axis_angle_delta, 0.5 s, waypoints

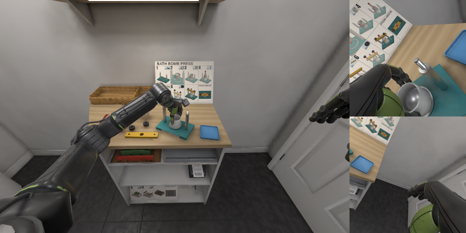R 390 -233 303, 0 0 -100, 100 0 0, 96, tips 15 -12 123, 21 106 124, 4 106 125, -13 107 122, -28 104 102. L 626 188 73, 1 1 -100, -99 17 0, 55, tips 15 -11 124, 24 -81 125, 7 -81 125, -10 -43 56, -22 -42 51. Camera 105 26 494, 76 24 -60, 30 -95 0

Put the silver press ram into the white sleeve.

left position: 0.0 0.0 -0.2; gripper: 8.0; thumb: 0.0 1.2 0.0; index: 0.0 -1.4 0.0; middle: 0.0 -1.3 0.0; ring: 0.0 0.2 0.6; little: 0.1 0.3 0.4
